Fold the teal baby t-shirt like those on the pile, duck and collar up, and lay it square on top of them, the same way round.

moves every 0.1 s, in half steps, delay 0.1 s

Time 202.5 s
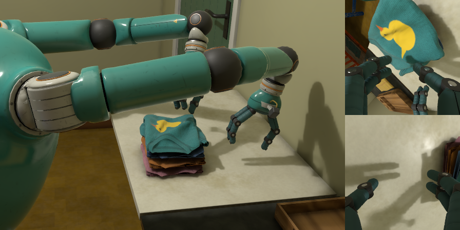C525 R559647528474596493405473484083t500449645i512549647m488549647e527580475 L518629538489585448562547563034t500526645i512474646m488474647e454596592

L508500460515528487500t500499500i500500501m500501500
L506500466513526487500t500500501i500501500m500501500
L505498472514526489500t500500501
L503500476514526489500i500502500m500501500
L503504480513528487500t500499499i500501500
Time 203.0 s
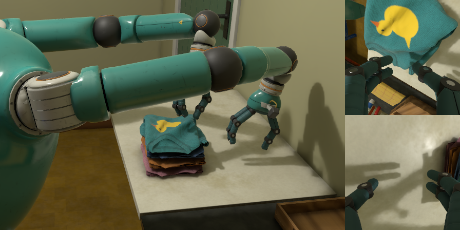C525 R559647528475597494405474484083t500449645i512549647m488549647e528579474 L519629529487592463581531549032t500525646i512476647m488476646e459591580

L503506482513528487500i500501500m500501500
L501508486514526489500i500501500m500501500
L501510486516526489500m500501500
L501512488515528487500
L500514490513528487500t500497499i500503499m500502499
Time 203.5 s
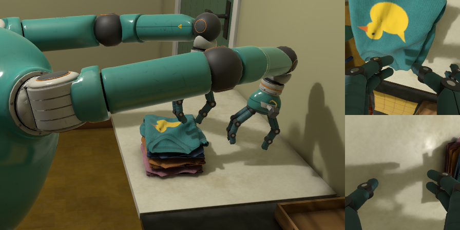C525 R559647528475597494405474484083t500449645i512549647m488549647e528579474 L520631524490597479594516529030t500524645i512477647m488477646e461588573

L500514494512524489500t500501500i500501500m500499500
L502508498508514494500t500497500i500503500m500502500
Lt500495499i500505499m500505499
L500500500t500492498i500506498m500507499
L500500500500500500500t500502501i500498501m500499501
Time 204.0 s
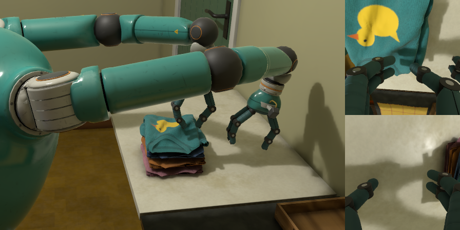C525 R559647528475597494405474484083t500449645i512549647m488549647e528579474 L520633524494599488598508516022t500520644i512481646m488480646e462587572

L500500500i500496501
Lm500496501
L498500498
R498500500
hold
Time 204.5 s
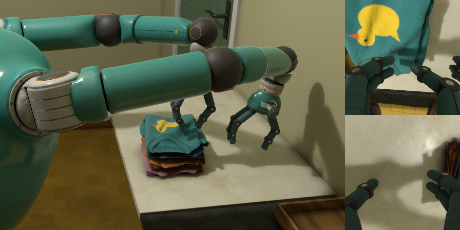C525 R559647528475597494405474484083t500449645i512549647m488549647e528579474 L520633523494599488598508516027t500522646i512479647m488478647e462587572

hold
hold
L506504500502502498500
L512510499504502498500
L514512499504502496500
L512512497504504496500
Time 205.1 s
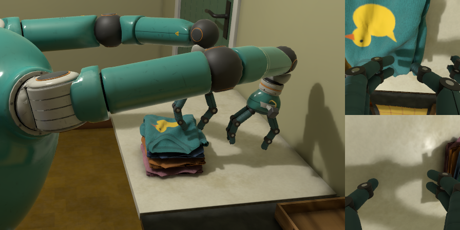C525 R559647528475597494405474484083t500449645i512549647m488549647e528579474 L521635523495599490599506515027t500523646i512478647m488478647e462587571

L508512500504504496500
L506512500504502496500
L504514500
L502514498
L502514498
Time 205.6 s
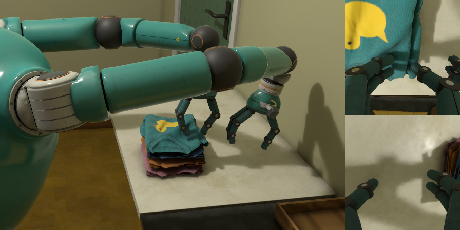C525 R559647528475597494405474484083t500449645i512549647m488549647e528579474 L523638523498600492599503513027t500523646i512478647m488478647e462588569

L502514500
L500516500
L500514500
L500508500
L500504500
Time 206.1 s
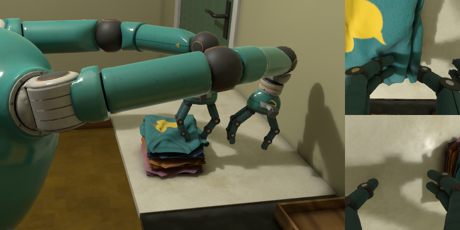C525 R559647528475597494405474484083t500449645i512549647m488549647e528579474 L524642523498600492599503513027t500523646i512479647m488478647e462590569

hold
Li500499500
hold
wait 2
L498500498t500498500i500502501m500503500
L496500498t500492498i500505499m500506498
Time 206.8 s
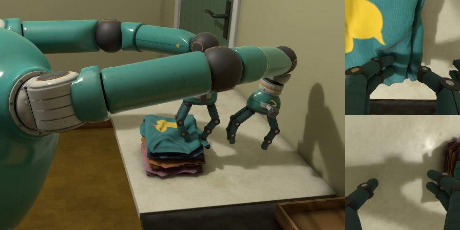C525 R559647528475597494405474484083t500449645i512549647m488549647e528579474 L523642523498600492599503513027t500523646i512478646m488478647e462591569

L494500498500502502500t500483494i500512497m500513496
Lt500475488i500519492m500520492
L496500500t500478489i500518493m500518493
L496500500t500484493i500514495m500514495
L496500500
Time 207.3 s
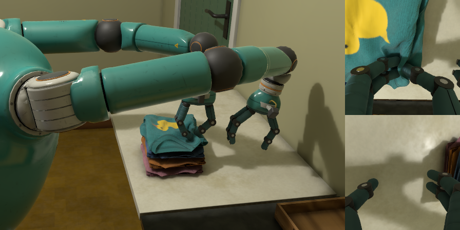C525 R559647528475597494405474484083t500449645i512549647m488549647e528579474 L522642523497600492599504512001t500507641i512489643m488490643e462591570

L496500498500500502500t500484492i500514494m500514494
Lt500483491i500516494m500516494
L498500500i500516493m500516493
L496500500
L496502500498500502500t500482490i500516493m500517493
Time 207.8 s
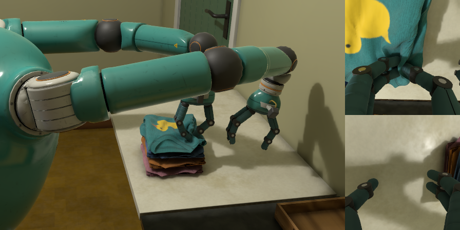C525 R559647528475597494405474484083t500449645i512549647m488549647e528579474 L521642522496600492599505512000t500507642i512490645m488490645e462591570

hold
L498500500
Lt500481490m500517492
L498500500i500517493
L498500500500500502500
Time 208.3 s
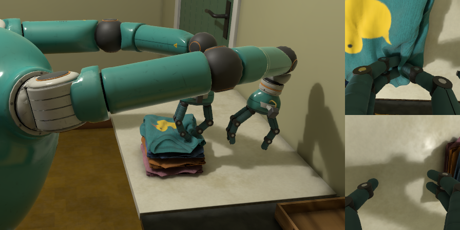C525 R559647528475597494405474484083t500449645i512549647m488549647e528579474 L521642522495600492599506512000t500508642i512490645m488491645e462591570

Li500517492
Lt500480489i500517492
hold
hold
L500498498500500496500m500518492
L498496498502498492500
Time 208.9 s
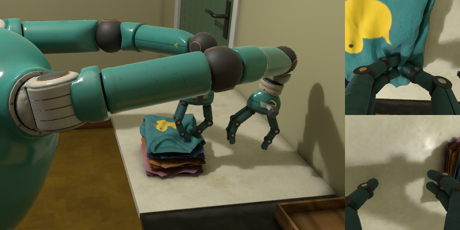C525 R559647528475597494405474484083t500449645i512549647m488549647e528579474 L520642522495600492599506512000t500508643i512490645m488491645e462591570

R498498500 L496494500502498490500
R496498500 L496492500502500490500
L496490502503500488500m500518491
R498500500 L494488502503498486500
R496500500502502500500 L492486502503498484500
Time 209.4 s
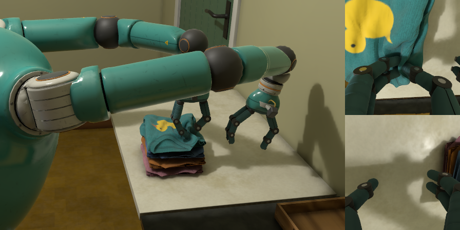C525 R558647528475597494405474484083t500449645i512549647m488549647e528579474 L520640522506600494599495513000t500508643i512490645m488491645e461590575

R494500500 L490486500503500484500
R494500500500500502500 L490484500503500484500
R496500500 L488484501503500484500
R494502500498500504500 L488484503503500484500
R492502498498500506500 L488484503501498484500
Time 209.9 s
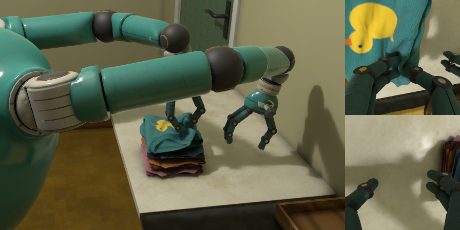C525 R557647529474596494405473485083t500449645i512549647m488549647e528579473 L517636523521598497597479513000t500508643i512490645m488491645e458587582

R490502498 L488484503501498484500
R488502499498500504500 L488486501503500484500t500479488
R488502499498500504500 L490488500503500484500
R488504499498500504500 L492490502503500484500
R486504499500500504500 L494494502503498484500i500518491
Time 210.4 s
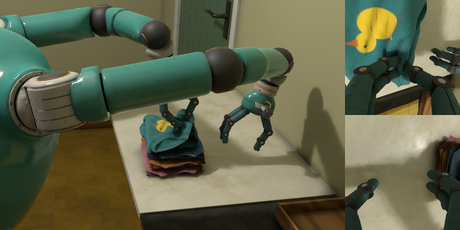C525 R554648528469595493406469485083t500449645i512549647m488549647e528579473 L514632523536593499592464513000t500508643i512490645m488491645e455585588

R484504499500500506500 L496496500503498484500
R484502499498500506500 L498498498502500490500
R482504499498500504500
R482504499498500504500
R484504497500500504500
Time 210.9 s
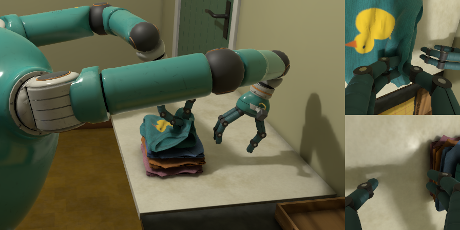C525 R549649528465593492408464485083t500449645i512549647m488549647e528580472 L514631523545589500588455513000t500508643i512490645m488491645e454584590

R490502498
R496500500
hold
R500500500
Rt500504500i500496500m500496500
R502494496498500502500t500508500i500495500m500495500
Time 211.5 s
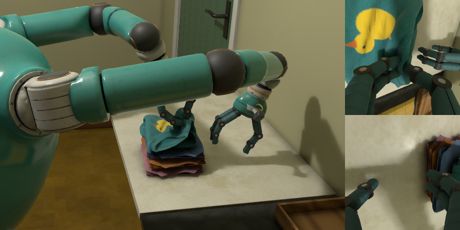C525 R547649528464593492408463485083t500449645i512549647m488549647e528579471 L514631524545589500589456513000t500508643i512490645m488491645e454584590

R506486492498500504500t500503500i500497500m500497500 L500502500500500504500
R506484492498500504500t500502500i500495500m500495500 L502502500
R506484490498500504500t500505500i500495500m500495500 L504502500498502504500
R506486492498500504500t500507500i500495500m500495500 L504504500496502510500
R506486492500500504500i500495500m500495500 L504506502497500514500
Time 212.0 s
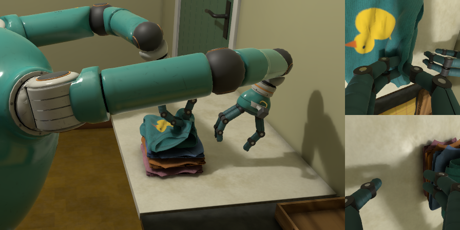C525 R549645525461592491409460486068t500457645i512542647m488542647e528579471 L514631524541591499590459513000t500508643i512490645m488491645e454585590

R504488492500500504500t500505500i500495500m500495500 L504506500497502516500
R504488494498500504500t500505500i500495500m500495500 L506504498495502516500
R504490496498500504500t500505500i500495500m500495500 L506506500495500516500
R502492496498500504500t500505500i500495500m500495500 L506508500497500516500
R502494496498500504500t500504500i500495500m500495500 L506508500497502516500
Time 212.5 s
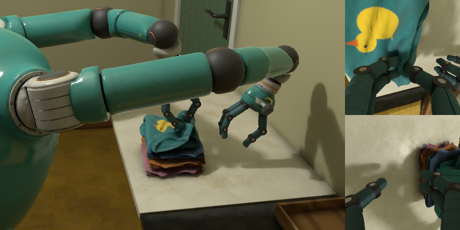C525 R550642524458590490411456486054t500465646i512536647m488535647e528579471 L515633524527596496596474514000t500508643i512490645m488491645e456586587

R502496496498498504500t500504499 L508508498497502516500
R502498498498500504500t500512497i500491498m500491498 L508510498495500516500
R502498498498500504500t500503500i500497500m500497500 L508510498495500516500
Rt500498501m500499500 L508510498497502516500
Ri500502501m500502501 L508512498497502516500
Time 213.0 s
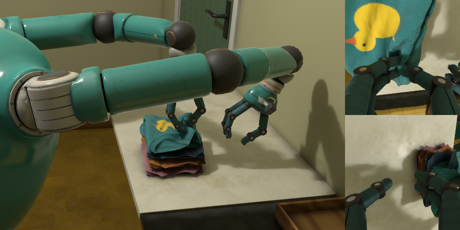C525 R550641523454588488413453487038t500473644i512528646m488528646e528580473 L517636523511599492599490513000t500508643i512490645m488491645e458588582

L508512498495500516500
L510514498495500516500
L510514498497502516500
L508514496497502514500
L506508498498500508500
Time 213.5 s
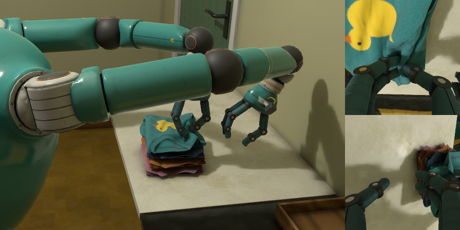C525 R550641523454588488413453487043t500469645i512529647m488529647e528580474 L519639522495599488599506512000t500507643i512490645m488491645e461590574

hold
L500500500500500500500
hold
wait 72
L498500498
L494500498500500502500
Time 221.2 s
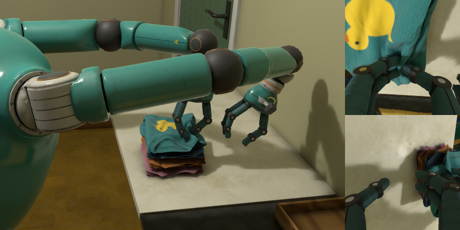C525 R550641523454588488413453487043t500469645i512529647m488529647e528580474 L519640522493599488599509512000t500507643i512490645m488491645e462591571

hold
L496500500
hold
Lt500482490i500516492m500516492
L502498500500500498500t500487494i500512495m500512495
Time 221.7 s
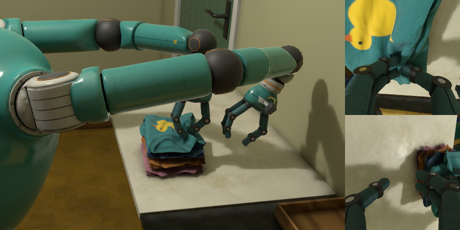C525 R550641523454588488413453487043t500469645i512529647m488529647e528580474 L518640522492599488599509512000t500507643i512490645m488491645e462591572

Lt500489495i500510496m500510496
L502496500500500498500t500493497i500507497m500507497
L502496500t500502500i500500499m500499499
L504496500500500498500t500510502i500493501m500493501
L504496500i500494501
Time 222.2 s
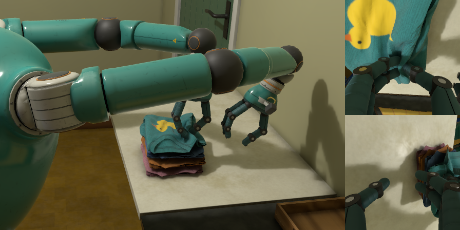C525 R550641523454588488413453487043t500469645i512529647m488529647e528580474 L519639522494599488599508512003t500509643i512489645m488489646e462590572

L504496500t500512502i500491501m500491501
L504496500502500498500t500506501i500495500m500495500
L504498500t500505500i500495500m500495500
L506500502500500498500t500502500
L508500502500500496500
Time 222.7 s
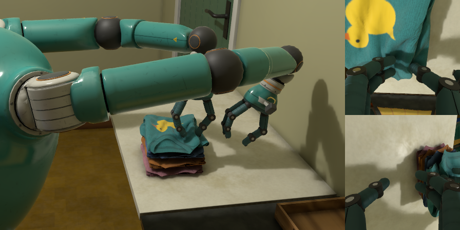C525 R550641523454588488413453487043t500469645i512529647m488529647e528580474 L520638522495599488599506512025t500522645i512480646m488480647e462589571

L510500502502498492500
L512502503504498492500
L514504503502500492500
L516504503502500492500
L516504505504500490500
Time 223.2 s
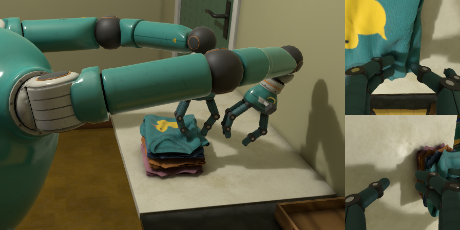C525 R550641523454588488413453487043t500469645i512529647m488529647e528580474 L524639522502599489599499513026t500522645i512479646m488479647e462589572

L514504503504500490500
L512506503502500492500
L510508504
L508508502500500498500
L508508502
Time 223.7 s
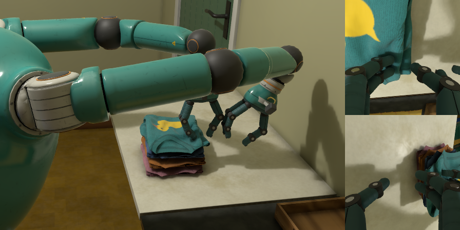C525 R550641523454588488413453487043t500469645i512529647m488529647e528580474 L527640523509599491599493513027t500522645i512478646m488479647e462590572

Rm500502500 L508508502i500501500
L506508502
Rm500505500 L506506500
Rm500506500 L504506500
Rm500508500
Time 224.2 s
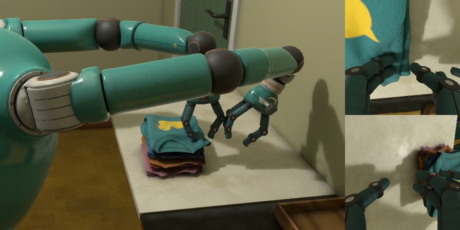C525 R550641522454588489413453487041t500469645i512529647m488525646e528580474 L529642524510599491599492513026t500521645i512478646m488479647e462590572

L502504500i500502501
Rm500509501 L502500502t500502501m500501500
Rm500510501 L502496502
L500492502i500502500
Rm500508501 L498484504t500502500
L498478504i500502499
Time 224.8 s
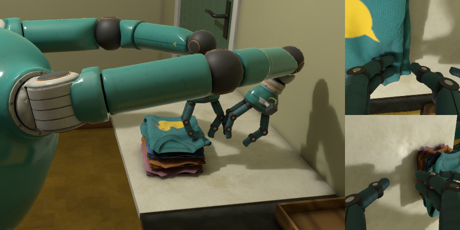C525 R550641522454588489413453487044t500469645i512529647m488531647e528580474 L528641524510599491599492513026t500522646i512479647m488479647e462590572

Rm500503500 L496474504i500500499
Rm500500499 L494474506
Rm500496500 L492470508
Rm500495500 L492468508t500499500i500499500
Rm500495500 L496480504
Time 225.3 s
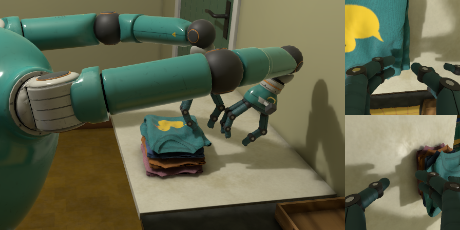C525 R550641523454588488413453486046t500469645i512529647m488535647e528580474 L527634526509599491599492513027t500523646i512480646m488479647e461586574

hold
hold
L500500500
R502500502t500496500i500504500m500503500 Lm500499500
R510502508502500496500 L498502500500500502500
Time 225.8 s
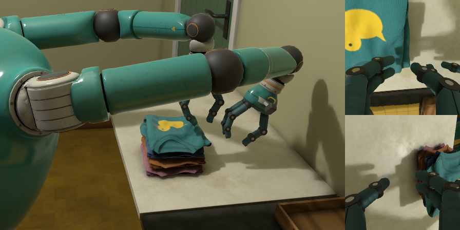C525 R550641523454588488413453487044t500469645i512530647m488530647e528580474 L527631526509599491599492513026t500522646i512479646m488479647e461585574

R519506515504500490500i500504500m500503500 L498502500500500504500
R525506519503500488500t500496500i500504500m500504500 L498504500502500506500
R525506517503500488500t500496500i500504500m500504500 L500504502502500506500t500501500i500499500
R521506515503500488500t500495500i500505500m500505500 L500506500
R519504513503500488500 L498508500500500504500
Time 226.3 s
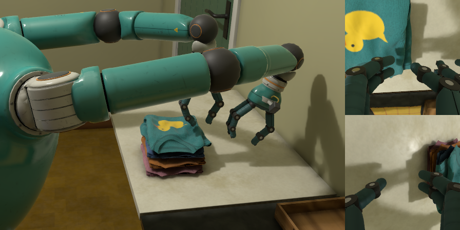C525 R556643527462592491409461485056t500463645i512536647m488536647e527581477 L526632527505600492599496513027t500523646i512479646m488479647e461585572

R517502511503500488500t500496500i500504500m500504500 L498508500502500506500
R512504509503500488500t500497500i500503500m500504500 L500508500
R508502506503500488500m500503500 L500508500500500502500
R506502504504500490500 L498510500
Ri500501500 L498510500
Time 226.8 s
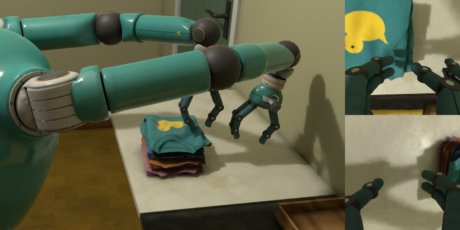C525 R560643529473596494405473484065t500458645i512540647m488541647e527579477 L526634527502600493599499513028t500523646i512478646m488479647e462586570

R500500502500500498500 L500512500
L500514500
L498516498
L498516500
L500516500
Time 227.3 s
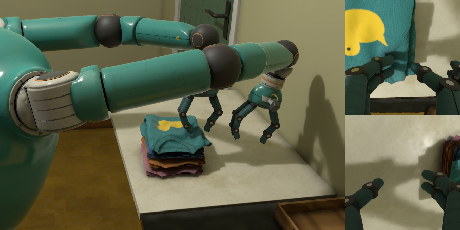C525 R560644530475597494405474484065t500458645i512540647m488541647e527579476 L525638526502600493599499513028t500523646i512478646m488479647e462588571

L500518500
L500518500
L500510500
hold
hold
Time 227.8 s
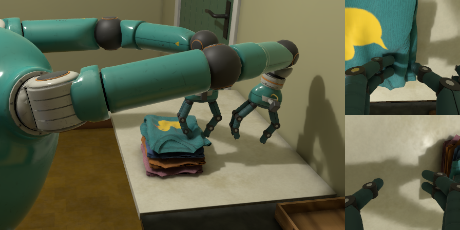C525 R560643530475597494405474484065t500458645i512540647m488541647e527579476 L525642526502600493599499513028t500523646i512479646m488479647e462590571

L498502498t500496499i500501500m500502500
L494502498502498498500t500489496i500507498m500508497
L494502500t500480492i500514496m500515495
L494500500500500498500t500475488i500519493m500520492
L496500500500500498500t500481491i500517494m500516494
L496500500500500496500t500486493i500513495m500513495
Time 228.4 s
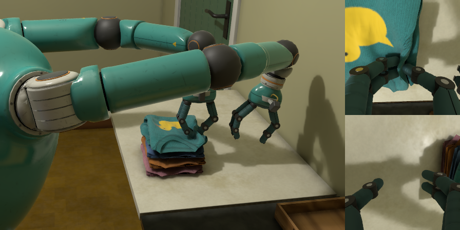C525 R560643530475597494405474484065t500458645i512540647m488541647e527579476 L524642526503600494599498513000t500507640i512489643m488490643e461590573

L496500498i500513495
L496500498502500498500t500485493i500514495m500514495
L496500498502500498500
L496500500i500514494
L496500500500500498500t500483491i500515493m500515493
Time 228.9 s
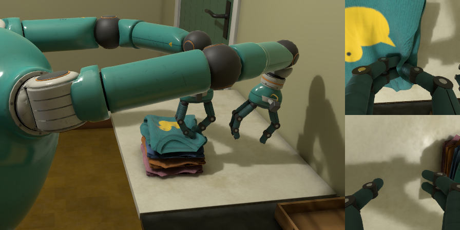C525 R560644530475597494405474484065t500458645i512540647m488541647e527579476 L523642526506600495599495513000t500507641i512490644m488491644e461590575

L496500500500500496500
Li500516493
L498502498500500498500m500516493
L498502498502500498500
L498500500502500498500
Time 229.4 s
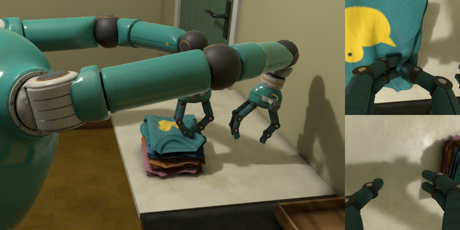C525 R560643530475597494405474484065t500458645i512540647m488541647e527579476 L522642526508600494599493513000t500507641i512490644m488491644e460590577

hold
L500500500500500498500
hold
L500500500500500498500
L498500500502500496500
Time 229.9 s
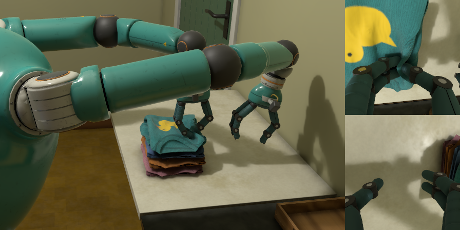C525 R560643530475597494405474484065t500458645i512540647m488541647e527579476 L522642526510599495599491513000t500507641i512490645m488491644e460590578

L496500500502500492500
L496496500502498490500
L496494500502498490500
L494492500502500490500
L494490500502500490500t500482490
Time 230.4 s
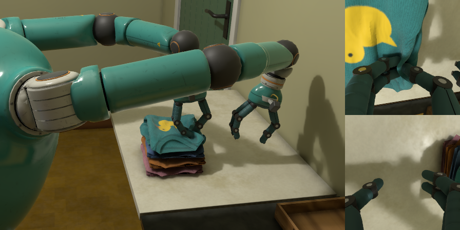C525 R560643530475597494405474484065t500458645i512540647m488541647e527579476 L521641526517599497598484514000t500507642i512490645m488491644e459589581

L492488500502500490500
L492486500502500490500
L490484498502500490500
L490484498502500492500
L494490500500500494500
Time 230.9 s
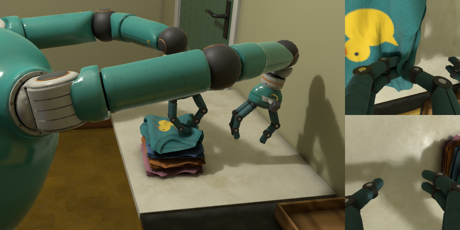C525 R560644530475597494405474484065t500458645i512540647m488541647e527579476 L519637526526596498596474514000t500507642i512490645m488491644e457587585

hold
hold
hold
hold
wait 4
R492500498500500502500t500497500i500503500m500502500 L496502498502500496500
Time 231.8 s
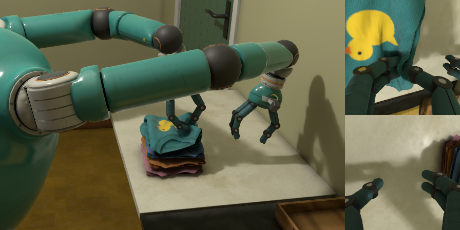C525 R560643530475597494405474484065t500458645i512540647m488541647e527579476 L519636526529596498595472514000t500507642i512490645m488491644e456587587

R482502497500500504500t500496500i500504500m500504500 L492506498504500490500
R478502495498500506500t500496500i500504500m500504500 L492506498503500488500
R480502495t500497500i500504500m500504500 L492506498501500488500
R480502497498500506500t500497500i500504500m500503500 L492506500502500490500
R480502497498502506500t500496500i500504500m500504500 L492506500502500490500
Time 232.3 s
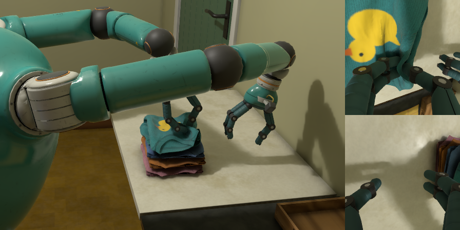C525 R555644529472596493406471484073t500454645i512545647m488545647e528578473 L517637525537593500592464513000t500507642i512490645m488491644e455587589

R482502497498502506500e498492494 L492506498501498488500
R482502497498500504500t500497500i500503500m500503500 L494504498503498488500
R482500497498500504500 L496502498503500488500i500516493
R482504495498500506500 L496502500502500490500
R482502497498500506500t500499500m500501500 L498500500500500494500
